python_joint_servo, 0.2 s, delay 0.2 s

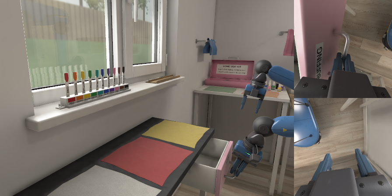R joints -15 -7 122 -3 -105 -76, 404 -140 862, 17 0 -99, 99 0 17, 61. L joints 0 -14 94 0 -58 -90, 413 216 684, 35 0 -93, -93 0 -35, 10. Torso joints 686. Base. Camera 354 1043 1163, 48 -84 -23, -87 -50 0
right.servo_j([-0.261, -0.128, 2.124, -0.047, -1.830, -1.328])
right.gripper.move(0.061)
left.servo_j([-0.001, -0.247, 1.632, 0.000, -1.021, -1.568])
left.gripper.move(0.010)
torso.move(0.686)
base.move(0.000, 0.000, 0.000)

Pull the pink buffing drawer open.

right.servo_j([-0.260, -0.131, 2.128, -0.047, -1.830, -1.328])
left.servo_j([-0.002, -0.361, 1.717, 0.001, -1.007, -1.572])
left.gripper.move(0.000)
